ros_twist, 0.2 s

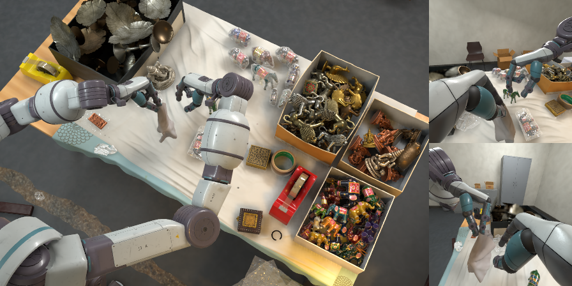R 761 -195 261, -40 30 -86, 41 90 13, 14, tips 21 34 154, 23 82 155, 9 54 93. L 697 -121 276, 7 -50 -87, -99 -14 0, 0, tips 21 -48 155, 25 -66 155, 9 -56 79. Camera 199 -725 1680, 31 23 -92, 52 -86 -4

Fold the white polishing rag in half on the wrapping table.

right_twist: {linear: {x: -0.003, y: 0.021, z: 0.003}, angular: {x: -0.07, y: -0.01, z: 0.13}}
right_gripper: {position: 0.013}
right_thumb: {thumb_x: 0.000, thumb_y: 0.000, thumb_z: 0.000}
right_index: {index_x: 0.000, index_y: 0.000, index_z: 0.000}
right_middle: {middle_x: 0.000, middle_y: 0.000, middle_z: 0.000}
left_twist: {linear: {x: 0.000, y: 0.000, z: 0.000}, angular: {x: 0.00, y: 0.00, z: 0.00}}
left_gripper: {position: 0.000}
left_thumb: {thumb_x: 0.000, thumb_y: 0.000, thumb_z: 0.000}
left_index: {index_x: 0.000, index_y: 0.000, index_z: 0.000}
left_middle: {middle_x: 0.000, middle_y: 0.000, middle_z: 0.000}
